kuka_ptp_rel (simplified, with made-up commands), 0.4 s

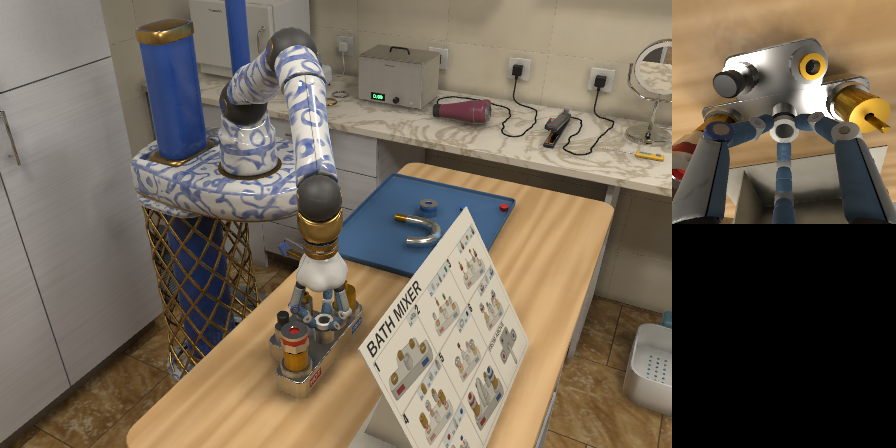R joints 28 52 -20 76 19 56 -101, 493 -362 86, 0 1 -100, 65 76 0, 28, tips 0 -21 146, 19 11 146, -19 11 146. Torso joints 590. Base. Camera 959 -1096 810, -44 74 -52, 86 50 -2

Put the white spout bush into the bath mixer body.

PTP_REL {A1 0.14, A2 0.47, A3 0.17, A4 -0.03, A5 0.07, A6 -0.44, A7 -0.07}
GRIP(30.0)
SET_thumb({thumb_x 0.0, thumb_y -13.5, thumb_z 5.1})
SET_index({index_x 19.4, index_y 10.0, index_z 9.2})
SET_middle({middle_x -18.9, middle_y 9.1, middle_z 9.0})
